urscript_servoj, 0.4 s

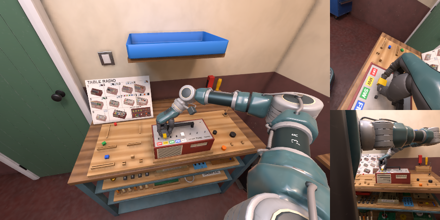R joints 93 75 -103 102 129 -59 -51, 451 -237 161, -18 14 -97, 39 92 6, 4, tips 15 32 125, 16 59 125, 7 44 66, -10 41 59, -21 41 53. Torso joints 719. Base. Head -31 40. Camera 126 -49 630, 66 -39 -64, -51 -86 0
servoj([1.6263, 1.3028, -1.8054, 1.7765, 2.2445, -1.0372, -0.8865])
rq_move(243)
set_thumb([0.015, 0.032, 0.125])
set_index([0.016, 0.059, 0.125])
set_middle([0.007, 0.044, 0.066])
set_ring([-0.010, 0.041, 0.059])
set_little([-0.021, 0.041, 0.053])
set_torso([0.719])
set_base([0.000, 0.000, 0.0000])
set_head([-0.5325, 0.6943])

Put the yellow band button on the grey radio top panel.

servoj([1.6084, 1.3005, -1.8087, 1.7730, 2.2426, -1.0220, -0.8984])
rq_move(255)
set_thumb([0.016, 0.038, 0.123])
set_index([0.016, 0.055, 0.124])
set_middle([0.007, 0.044, 0.065])
set_ring([-0.010, 0.042, 0.059])
